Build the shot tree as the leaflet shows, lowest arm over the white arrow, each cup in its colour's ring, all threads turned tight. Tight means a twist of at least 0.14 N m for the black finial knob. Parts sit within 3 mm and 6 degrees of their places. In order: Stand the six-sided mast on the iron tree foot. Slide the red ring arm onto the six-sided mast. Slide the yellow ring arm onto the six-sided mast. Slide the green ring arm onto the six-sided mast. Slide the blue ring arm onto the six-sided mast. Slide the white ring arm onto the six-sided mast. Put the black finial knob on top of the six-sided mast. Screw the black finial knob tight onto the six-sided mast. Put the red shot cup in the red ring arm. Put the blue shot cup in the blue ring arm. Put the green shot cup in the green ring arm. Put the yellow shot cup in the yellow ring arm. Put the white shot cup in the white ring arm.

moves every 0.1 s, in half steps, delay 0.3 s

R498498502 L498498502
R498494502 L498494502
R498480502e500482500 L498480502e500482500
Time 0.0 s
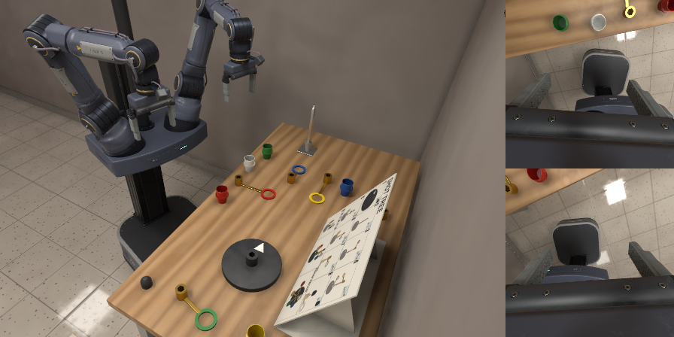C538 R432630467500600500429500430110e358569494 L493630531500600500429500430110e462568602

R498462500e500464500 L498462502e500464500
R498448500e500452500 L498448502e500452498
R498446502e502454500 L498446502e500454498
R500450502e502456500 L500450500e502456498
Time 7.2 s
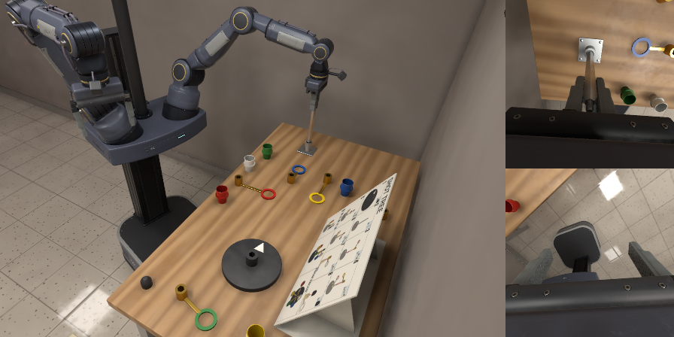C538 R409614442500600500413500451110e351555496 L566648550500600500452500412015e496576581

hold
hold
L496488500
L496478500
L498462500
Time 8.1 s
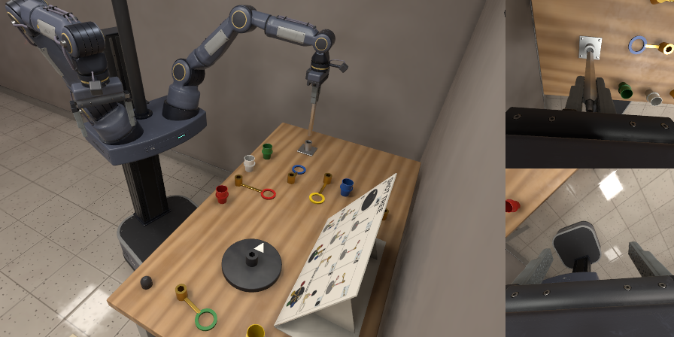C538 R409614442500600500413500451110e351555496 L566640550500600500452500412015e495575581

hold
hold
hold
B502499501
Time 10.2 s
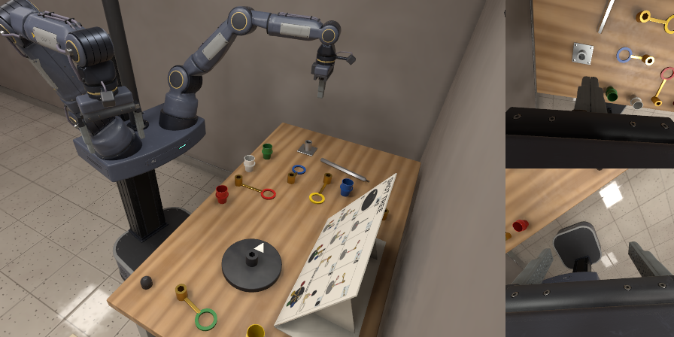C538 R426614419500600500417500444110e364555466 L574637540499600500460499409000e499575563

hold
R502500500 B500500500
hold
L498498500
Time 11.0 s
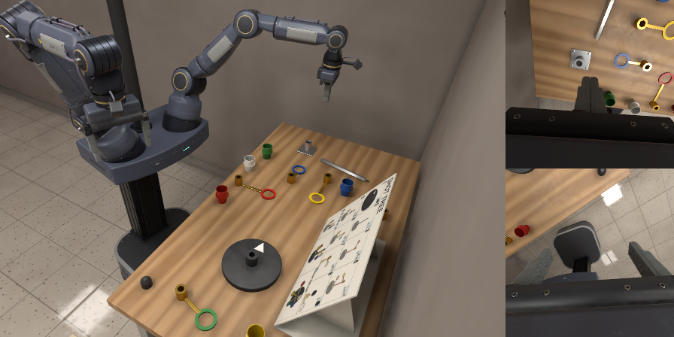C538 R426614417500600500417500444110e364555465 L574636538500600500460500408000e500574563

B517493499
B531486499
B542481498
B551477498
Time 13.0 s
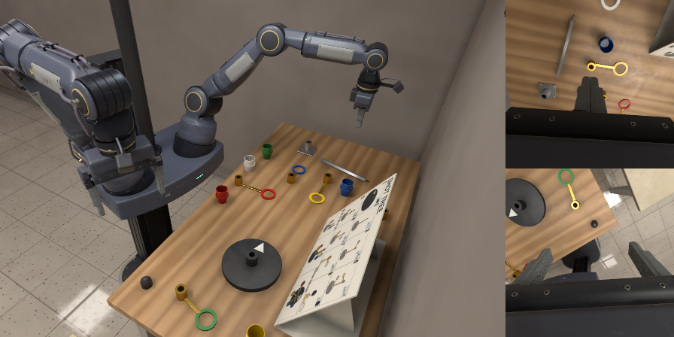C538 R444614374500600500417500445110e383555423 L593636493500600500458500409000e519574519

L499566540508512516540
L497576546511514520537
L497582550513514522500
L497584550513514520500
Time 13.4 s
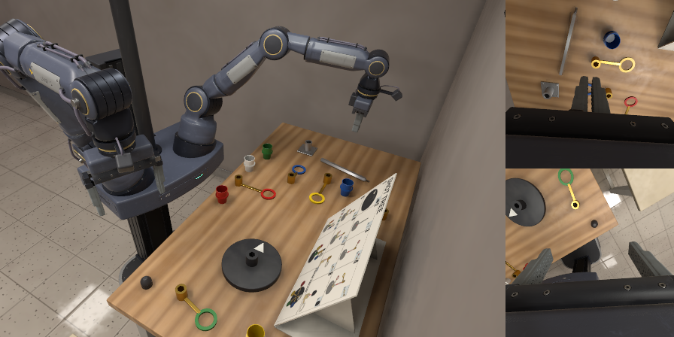C538 R444614374500600500417500445110e383555423 L593645498492600504454500411019e523579518

L497584550513514520500
L499582550515514520500
L499582548515514520500
L497578542515512518500
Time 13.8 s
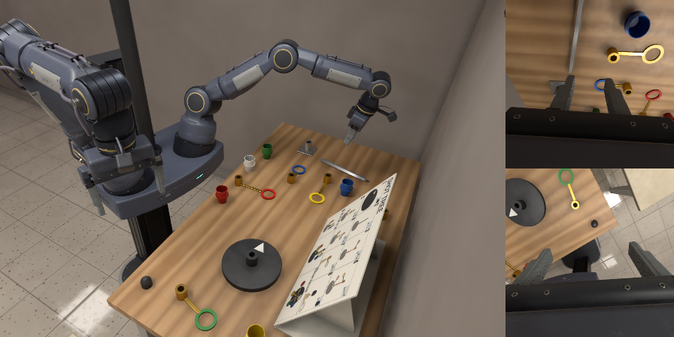C538 R444614374500600500417500445110e383555423 L593663508478596514445500417042e531590518

L497572534512512516500
L497560522510510512500
L498540510508506508500
L498518504
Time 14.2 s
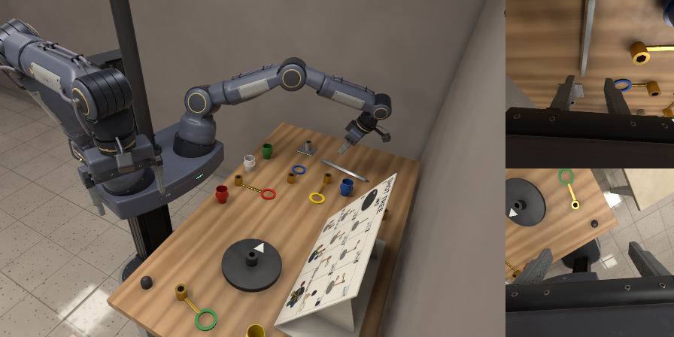C538 R444614374500600500417500445110e383555423 L593680517467591526437500422042e538605516

hold
L498498500
hold
L496502500
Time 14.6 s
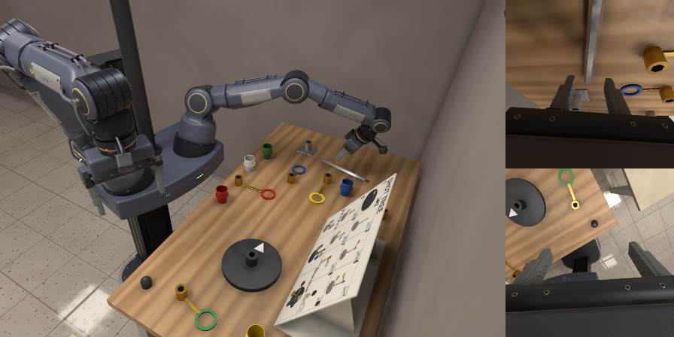C538 R444614374500600500417500445110e383555423 L593685518464588530435500424042e540612515

L496514502
L498532502
L498550502
L498556500500502500500
L496546500
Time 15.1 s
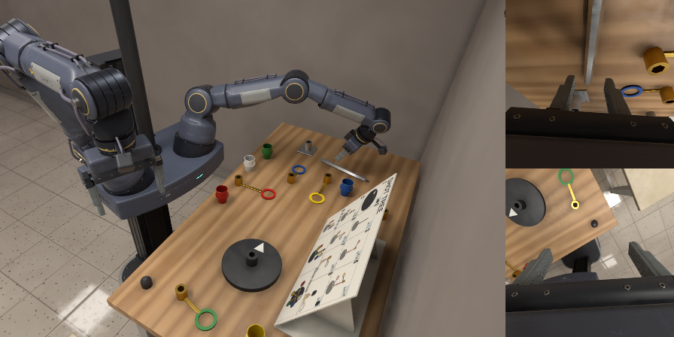C538 R444614374500600500417500445110e383555423 L593688518464588530435500424042e540613514

L496532502
L498514502
hold
hold
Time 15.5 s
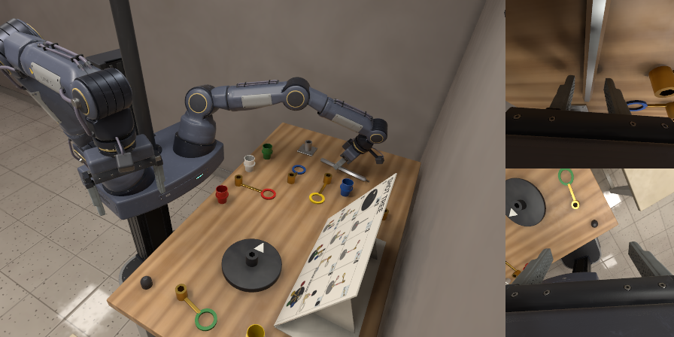C538 R444614374500600500417500445110e383555423 L593698518464588531435500424042e542619514

L498498500500500500492
hold
hold
L496498500500500498492
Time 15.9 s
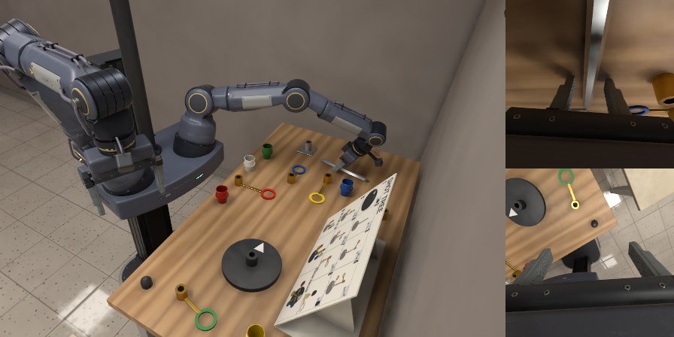C538 R444614374500600500417500445110e383555423 L593699518464588531435500424042e542620514

hold
L498498500500500500492
L498498502
L498498502500500500492
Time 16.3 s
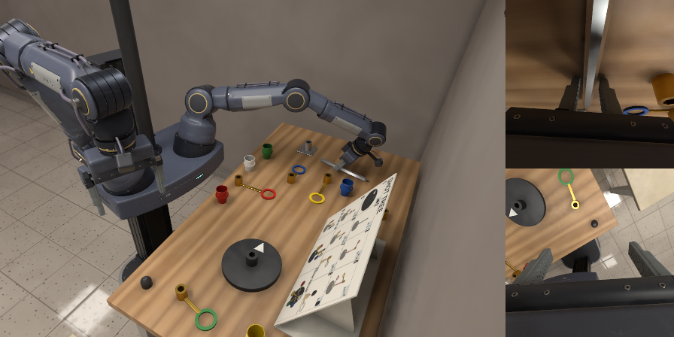C538 R444614374500600500417500445110e383555423 L593699518465588531435500424027e542619514

hold
hold
L498494500
L498482500500500500492
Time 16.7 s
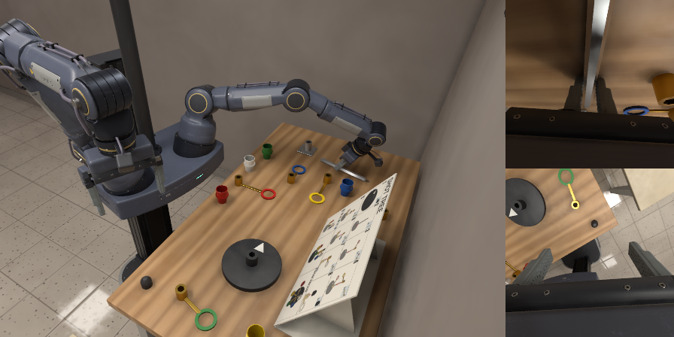C538 R444614374500600500417500445110e383555423 L593699518465588531435500424017e542619514

L498468500
L498448500
L496434500
L496438500
L498454500
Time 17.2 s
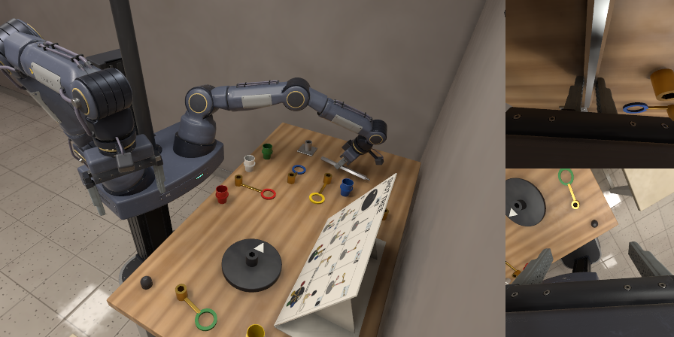C538 R444614374500600500417500445110e383555423 L593695518465588531435500424017e541616514

L498476502
hold
hold
hold
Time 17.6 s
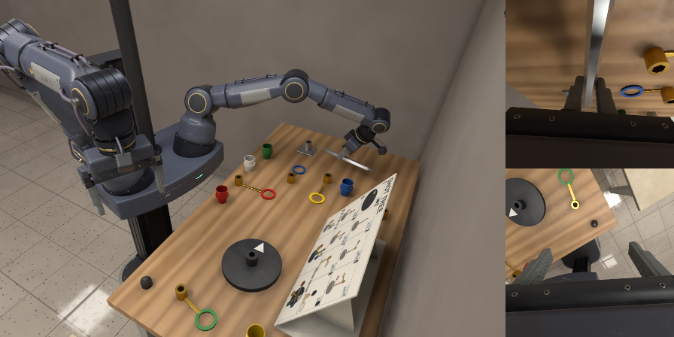C538 R444614374500600500417500445110e383555423 L593685518465588531435500424017e540610514

L488496486496500496500
L475496471492502490500
L458492447486504484500
L446488430481504481500
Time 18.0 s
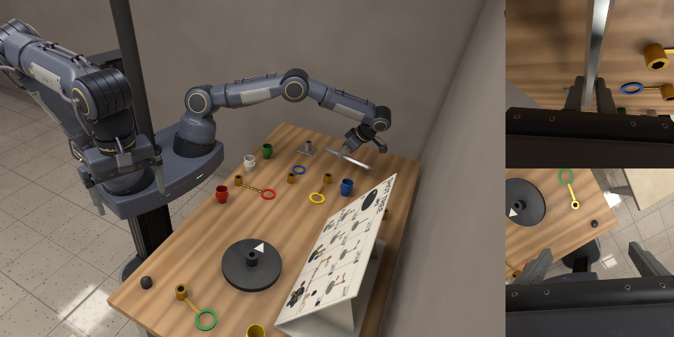C538 R444614374500600500417500445110e383555423 L593684518465588531435500424017e539609515

L435486416477506477500
L431486410475506475500
L429486408475506475500
L431486410475506477500
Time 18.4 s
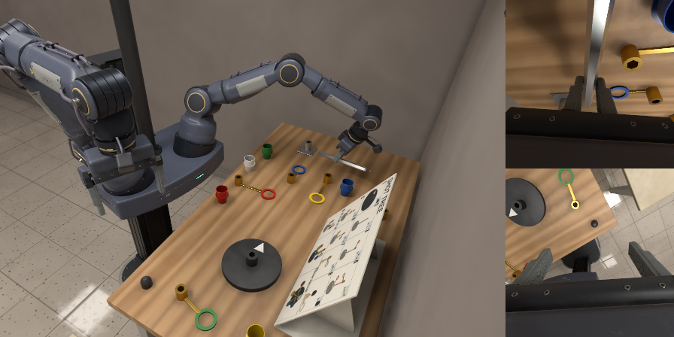C538 R444614374500600500417500445110e383555423 L585683507476595522433500426017e530589515

L431486410475506477500
L433484412473506477500
L429484408473506477500
L431484412473506477500
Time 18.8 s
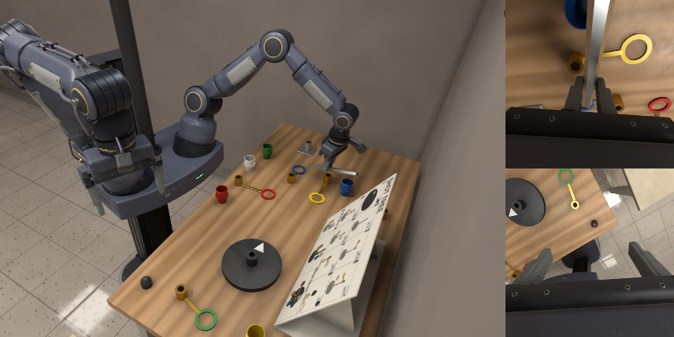C538 R444614374500600500417500445110e383555423 L571681487495600506430501429017e519574516

L431484408473506477500
L431482408473506477500
L431482410473508479500
L429482408473508477500
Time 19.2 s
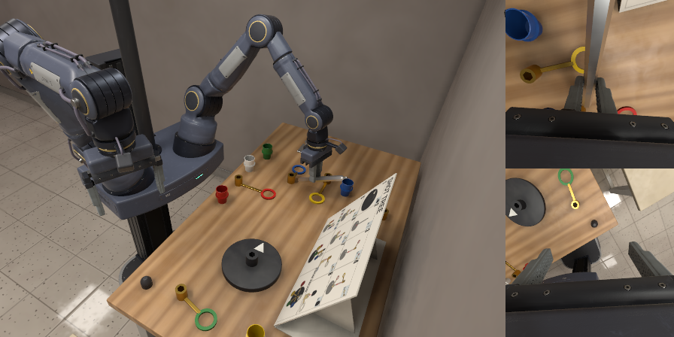C538 R444614374500600500417500445110e383555423 L557678468512598487427500432017e508566515

L431482410473506477500
L431482410473506479500
L427480408471508479500
L429480410471508479500
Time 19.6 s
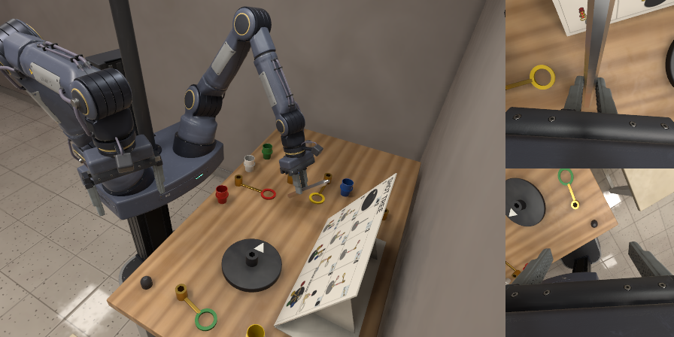C538 R444614374500600500417500445110e383555423 L543675449527591469424501435017e497561506

L429478410471506479500
L429476410471506479500
L427476410471506477500
L429478410469506479500
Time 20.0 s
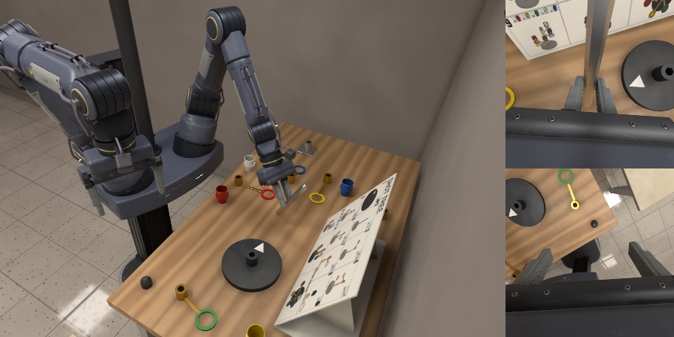C538 R444614374500600500417500445110e383555423 L529672430538579451421500439017e475561488

L431480414471506481500
L438480424473506483500
L450484443480506487500
L465488461486504490500
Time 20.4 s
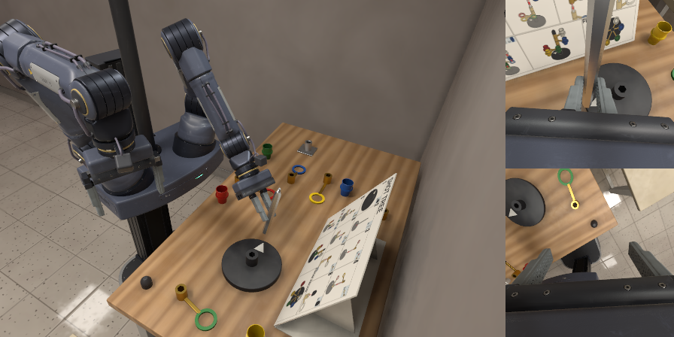C538 R444614374500600500417500445110e383555423 L515667410546561435418500442017e447570474

L483494482492502494500
hold
L500498502
hold
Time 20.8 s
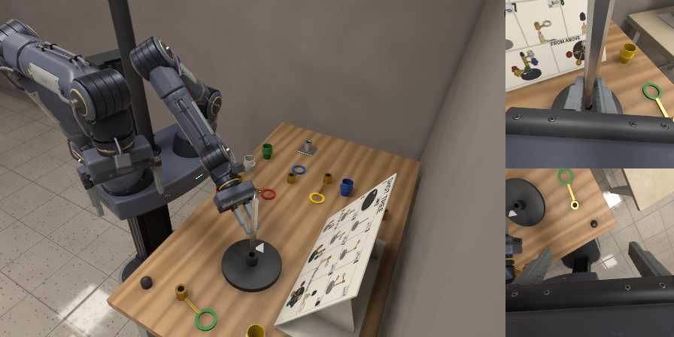C538 R444614374500600500417500445110e383555423 L506665399549548427417500445017e435577470

hold
L500504504
L500510506
L502518506498500502500
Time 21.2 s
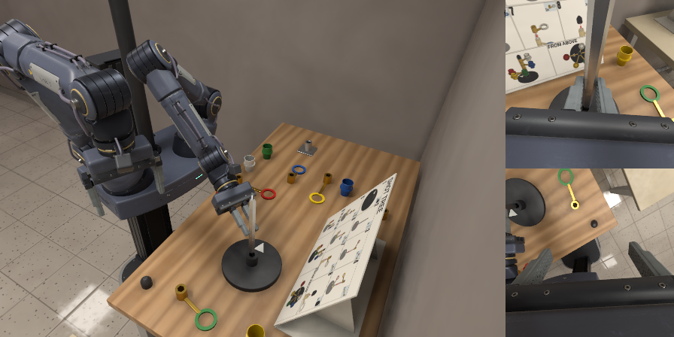C538 R444614374500600500417500445110e383555423 L506665399549547426417500445017e435577470

L502522506
L502524504
L500528504
L498532502
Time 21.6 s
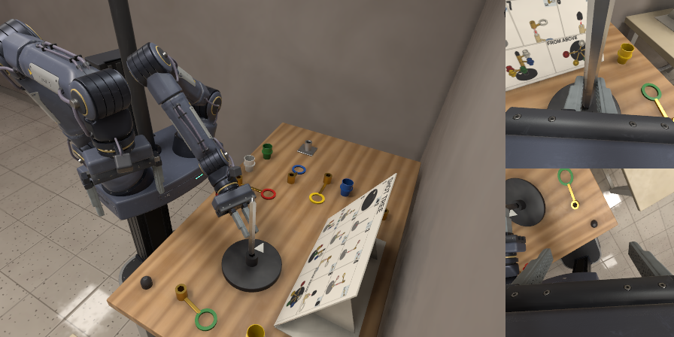C538 R444614374500600500417500445110e383555423 L506668399548547426417499445017e436580467

L498534502500502500500
L498526502
L498514502
L498504502
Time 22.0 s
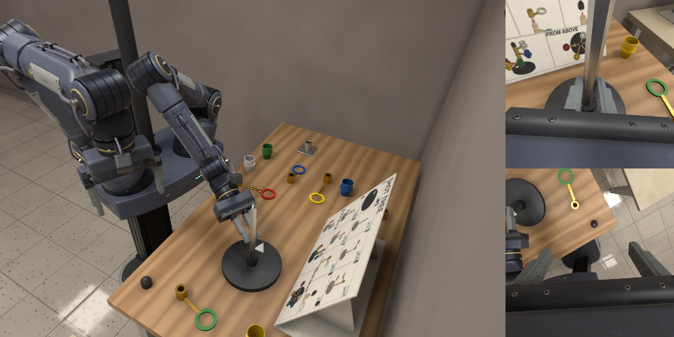C538 R444614374500600500417500445110e383555423 L506675399548547426416500445017e435585463

hold
hold
L498500502500500502525
hold
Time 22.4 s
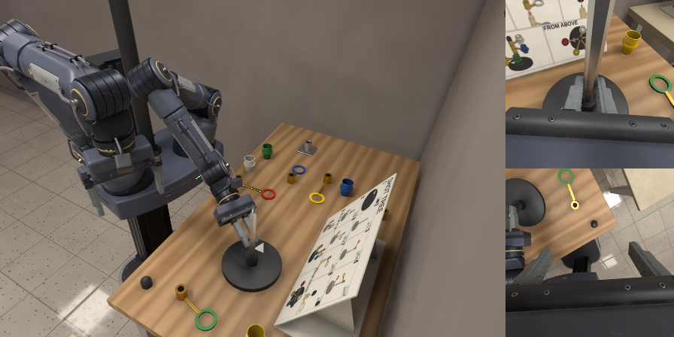C538 R444614374500600500417500445110e383555423 L506677399548547426416500445017e436586462

L498498502
hold
hold
hold
hold
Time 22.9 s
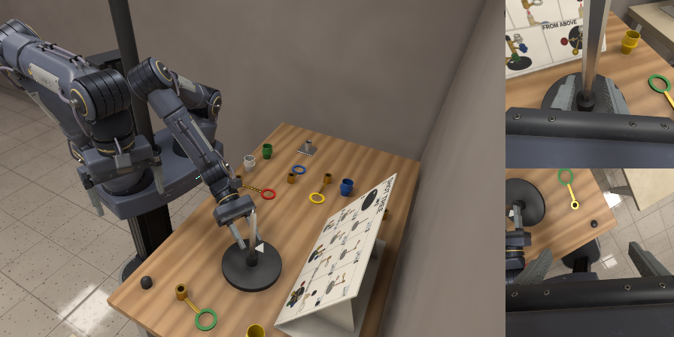C538 R444614374500600500417500445110e383555423 L506677399548547426416499445042e436586462

L496494510e488502502
L491488518e482496511
L483482529e481486519
L481480535e485480524
L483480531e485480522
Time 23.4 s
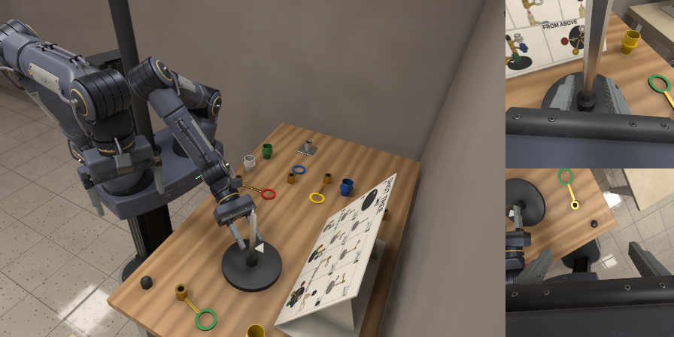C538 R444614374500600500417500445110e383555423 L506677400548548426416499445042e434586463

L487486522e488488516
L494490512e494494508
Le498498504
hold
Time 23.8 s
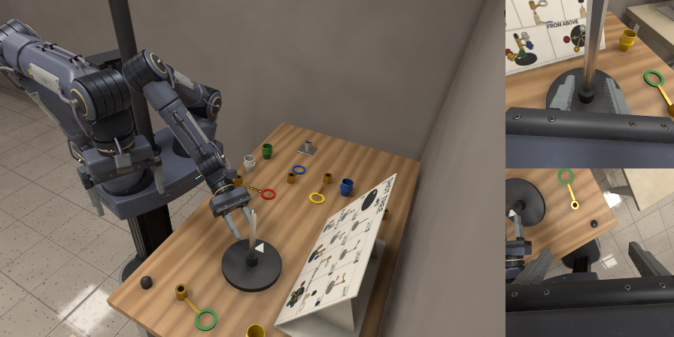C538 R444614374500600500417500445110e383555423 L502673406548547426416499445042e431582467

hold
hold
hold
L500500504
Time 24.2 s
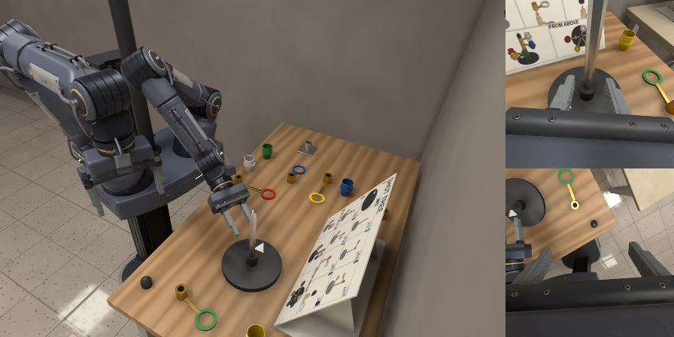C538 R444614374500600500417500445110e383555423 L502673407548548426416499445042e431581468

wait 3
B498496500
B491486500
B483474500
B478466500
B478468500
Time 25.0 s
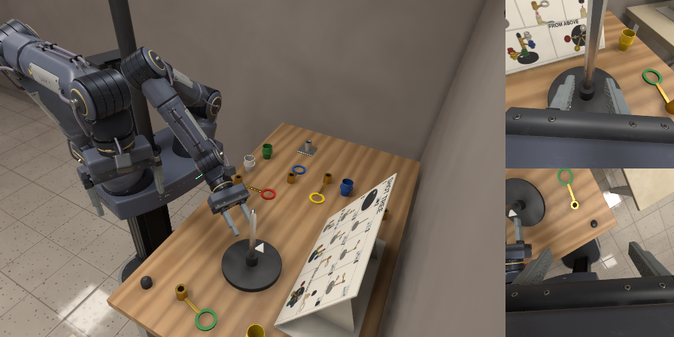C538 R443614373500600500417500445110e380555422 L500673406548548426416499445042e428581467

B486479500
hold
hold
hold
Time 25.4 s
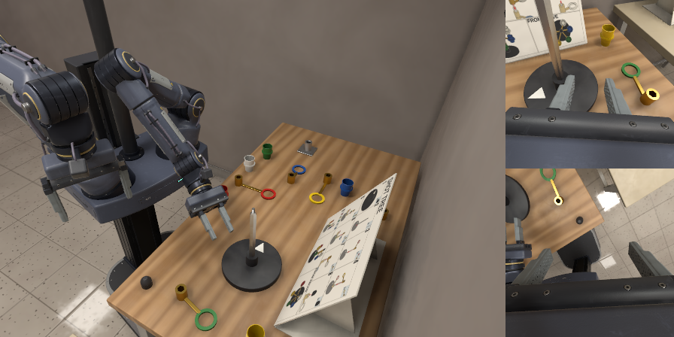C538 R426614369501600500417501445110e366555419 L484672402548547426416500445042e414582463

hold
hold
hold
hold
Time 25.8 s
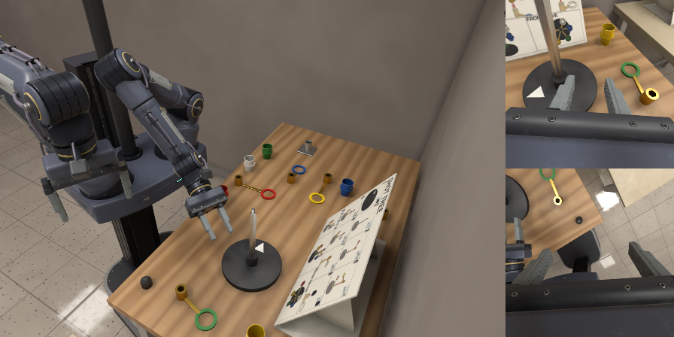C538 R428614369500600500417500445110e366555418 L485673402548548426416499445042e414581463

hold
L501498520502504500512
L503500540504510502500
L508500568506518504500
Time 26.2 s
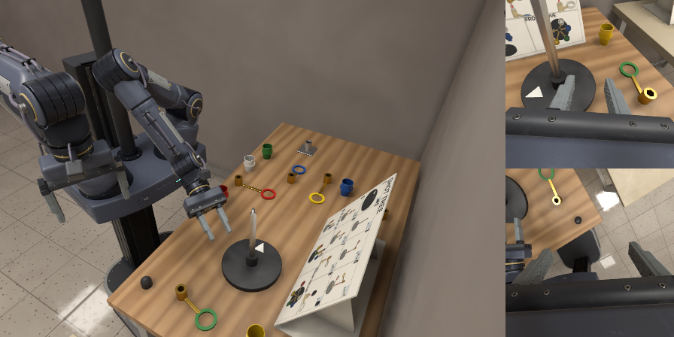C538 R427614369500600500417500445110e366555418 L485673402548548426416499445042e414581463

L513502590508522506500
L513502608510526506500e593456517
L511502614512528504500e597464519
L509502616512530504500e605468523
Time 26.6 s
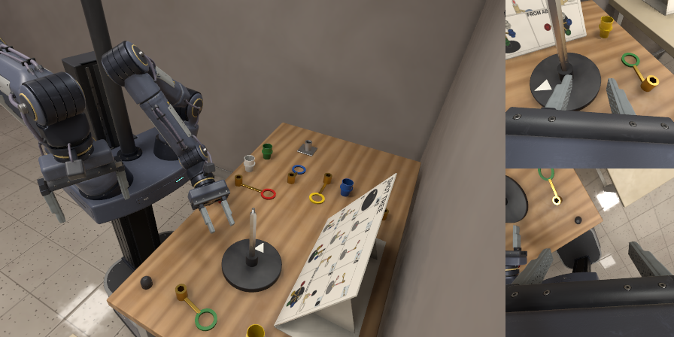C538 R427614369500600500417500445110e366555418 L486673414539552424411500455054e426574466

L511502618512530506500e611472531
L512502620512530504500e609478537
L512504620512530502500e603484541
L511506618512530502500e597492541
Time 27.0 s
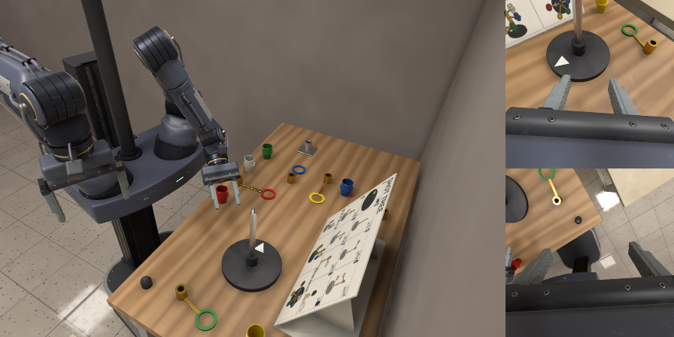C538 R427614369500600500417500445110e366555418 L488673440519560422403499476054e446567471

L513510618514530502500e593502537
L511520616514530502500e597516525
L511532612514530500500e600534515
L511544606514530500500e602550509
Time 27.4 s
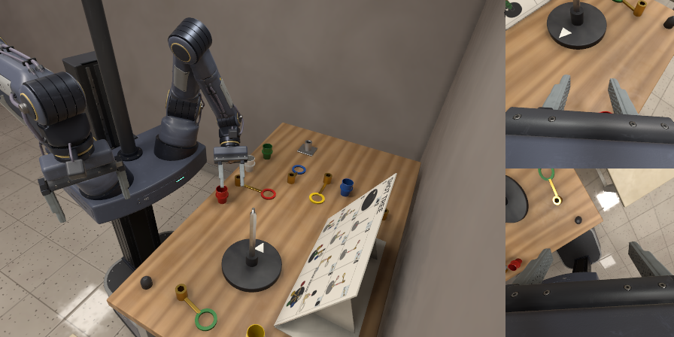C538 R427614369500600500417500445110e366555418 L490674461504566425400500495054e467565479

L511546598512528500500e594556509
R498498502 L508540578510522498500e574550508
L506528552506514498500
L503514526
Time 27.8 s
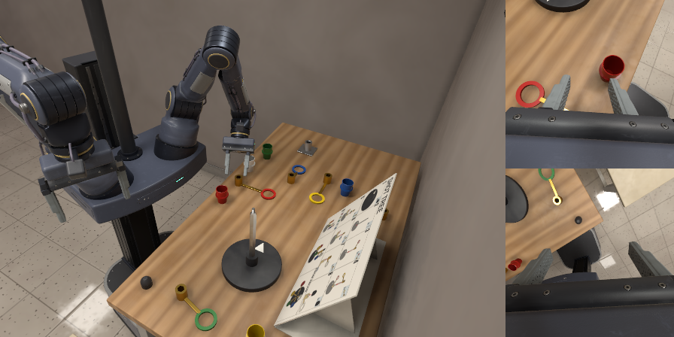C538 R427614369500600500417500445110e366555418 L492682483489572431401499515054e487574483

L500504512502502500500
hold
hold
L500500500
